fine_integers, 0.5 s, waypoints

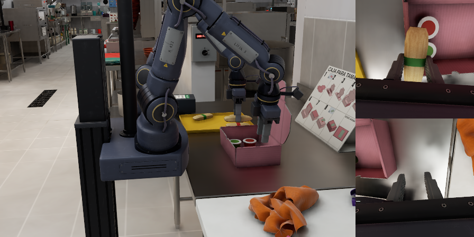R 383 -274 962, 0 26 -97, 1 -97 -26, 35. L 395 80 916, 0 -8 -100, -10 -99 8, 37. Base. Camera -1 -1405 1366, 10 95 -28, 99 -11 -2
38286,-27392,96211,-28802,-148,-10,3516,39460,7981,91572,30617,-1569,-9,3676,0,0,0

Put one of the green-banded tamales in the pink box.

38280,-27438,96207,-28797,-148,-6,3516,41266,-8111,90549,30108,-69,19,3445,9,1,0
